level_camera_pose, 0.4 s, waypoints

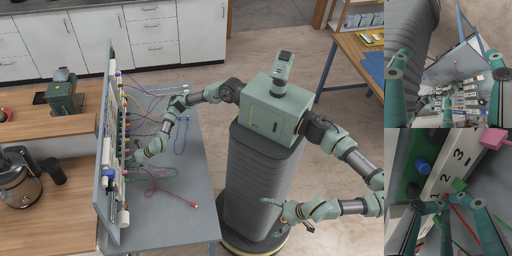R -395 1396 988, -78 62 -11, 62 78 9, 5, tips 0 -4 140, 14 2 145, -14 2 145. L 300 1206 598, -41 85 34, -22 27 -94, 142, tips 0 82 147, 71 -41 147, -71 -41 147. Base. Camera 1491, -3 74 67, 100 4 0
R401849497422562489562578509005t500500500i500500500m500500500 L575801399459585534478527406142t500500500i500500500m500500500 B500500500

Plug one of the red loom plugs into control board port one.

R401849497422562489562578509025t500492500i511508499m493505499
